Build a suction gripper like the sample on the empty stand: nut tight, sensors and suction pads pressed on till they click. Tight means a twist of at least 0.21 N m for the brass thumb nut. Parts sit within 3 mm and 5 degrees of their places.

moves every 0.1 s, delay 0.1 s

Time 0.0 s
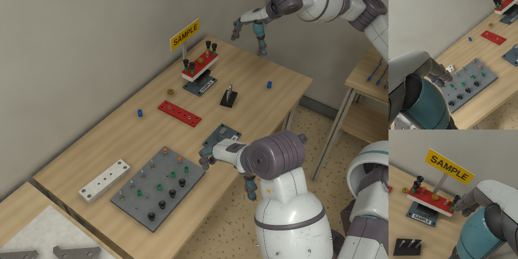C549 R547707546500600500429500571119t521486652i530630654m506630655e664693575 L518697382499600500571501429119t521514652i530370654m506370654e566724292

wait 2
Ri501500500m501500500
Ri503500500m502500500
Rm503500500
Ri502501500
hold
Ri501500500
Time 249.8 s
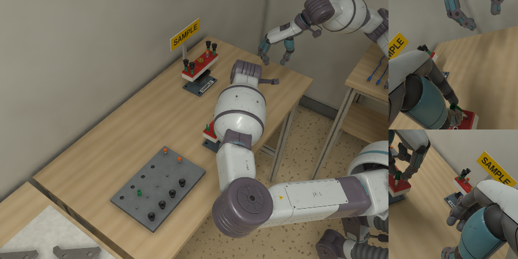C549 R574722539500600500402500519040t522527653i534588655m509589654e691715586 L537736499501600508506508401001t522458653i524428655m509445583e523690357

L500505500
L500504500
L500504500
L500504500
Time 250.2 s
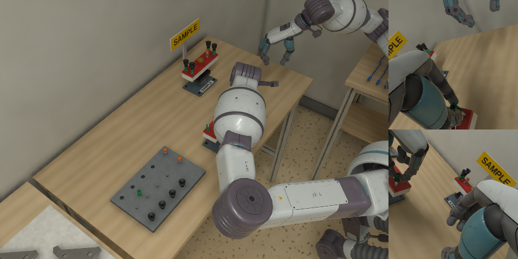C549 R574722539500600500402500519040t522527653i534588655m509589654e691715586 L537738499501600508507508401001t522458653i524428655m509445583e522691357

L500504500
L500503500
hold
Lt502495499m500500499
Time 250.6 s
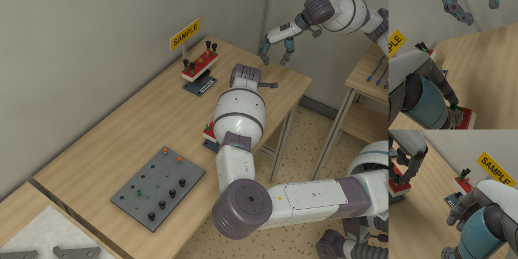C549 R574722539500600500402500519040t522527653i534588655m509589654e691715586 L537739499501600508507508401001t522458653i524428655m509445583e522691357

hold
L500501500
L500506500
L500512500
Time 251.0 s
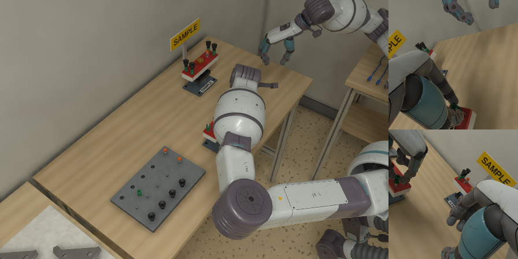C549 R574722539500600500402500519040t522527653i534588655m509589654e691715586 L537740499501600508507508401001t523458653i524428655m509445582e522692357

L500513500
L500511500
hold
L500501500
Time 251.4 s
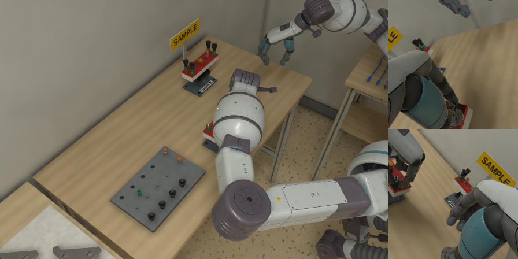C549 R574722539500600500402500519040t522527653i534588655m509589654e691715586 L537744499501600508507508401001t523458653i524428655m509445582e522693357

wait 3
Lt500497500i500504499
Lt500499500i500501500
Lt500501500i500499500
hold
Lt500501500i500499500
Lt500501500i500499500
Lt500503500i499497500
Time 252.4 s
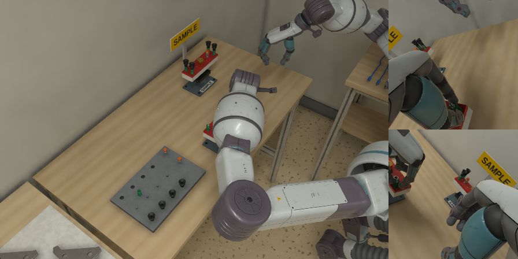C549 R574722539500600500402500519040t522527653i534588655m509589654e691715586 L537745499501600508507508401004t523460653i524427655m509445582e522693357

Lt500506500i499492500m500500503
hold
Lt499503500m500503505
Lt499500500m500502505
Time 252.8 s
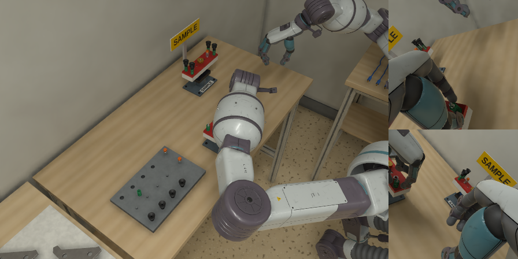C549 R574722539500600500402500519040t522527653i534588655m509589654e691715586 L537745499501600508507508401012t522465653i523420655m509445584e522693357

Lm500501505
hold
Lm500499503
hold
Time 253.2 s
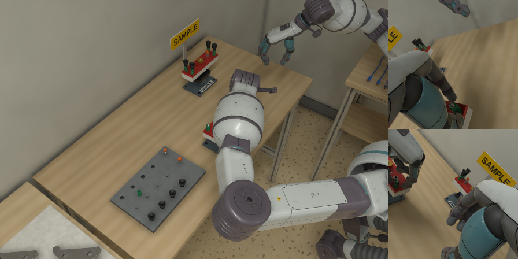C549 R574722539500600500402500519040t522527653i534588655m509589654e691715586 L537744499501600508507508401012t522465653i523419655m509447591e522693357

Lm499499502
Lm499499502
hold
L500498500
L500489500
L500478500e501496500
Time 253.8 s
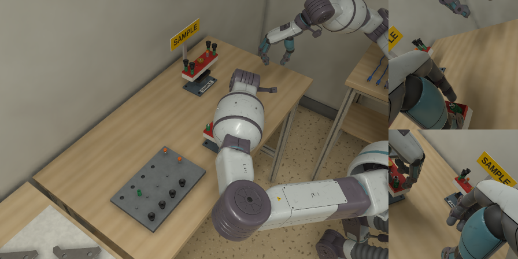C549 R573722539500600500402500519040t522527653i534588655m509589654e691715586 L537743499501600508507508401012t522465653i523419655m508446593e522692357

L499464499e502492501
L496457496e504488499
L485463487e505495488
L474477476e505507480
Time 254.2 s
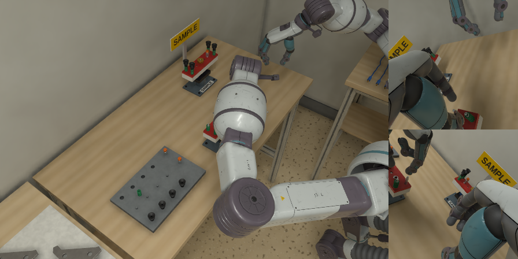C549 R574722539500600500402500519040t522527653i534588655m509589654e691715586 L535727497501600508506508401012t522465653i523419655m508446593e524689355

L464496468500499500500
L461510466499498500500
L460516466
L461517466
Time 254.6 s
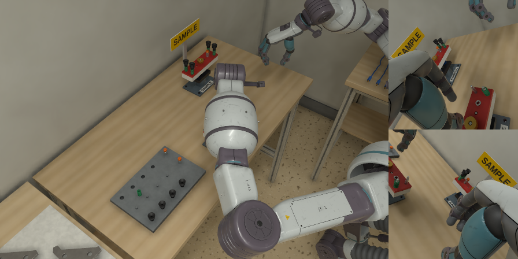C549 R573722539500600500402500519040t522527653i534588655m509589654e691715586 L519729483501600508508508401012t522465653i523419655m508446593e527697343

L461516466499499500500
L461516465
L461516466499499501500e508521478
L461517466499498501500
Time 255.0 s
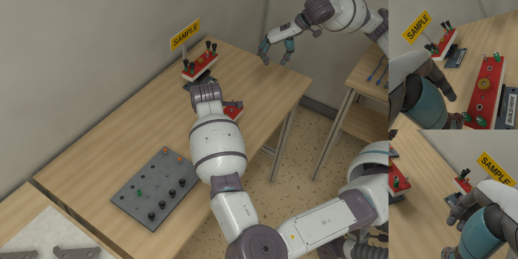C549 R574722539500600500402500519040t522527653i534588655m509589654e691715586 L502736468500600507509507401012t522465653i523419655m508446593e530705332

L461517466
L461516466
L462516466499499500500
L461516466
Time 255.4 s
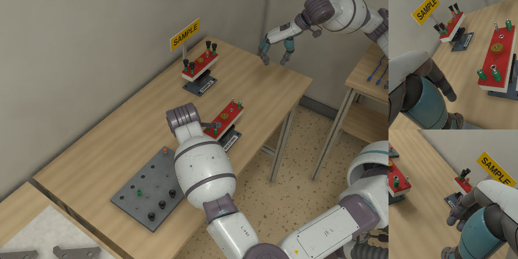C549 R574722539500600500402500519040t522527653i534588655m509589654e691715586 L485743453500600507511507401012t522465653i523419655m508446593e534711325

L461516467500498500500
L461517466
L461516466499499501500
L461516466499499501500
